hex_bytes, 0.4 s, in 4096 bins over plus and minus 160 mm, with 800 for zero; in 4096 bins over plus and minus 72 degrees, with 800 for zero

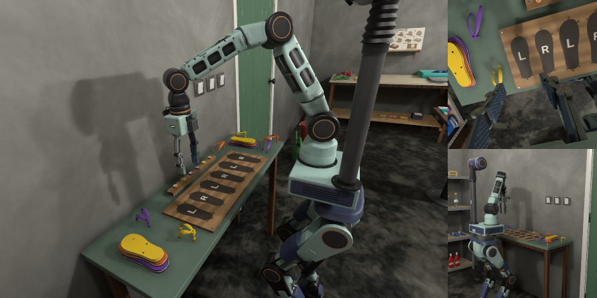R -144 383 689, 1 100 1, 46 -1 89, 67. Base. Camera 612, -2 44 90, 100 6 0

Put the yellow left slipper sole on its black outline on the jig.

86C30FAFD7FB7FE7F68E7800800800
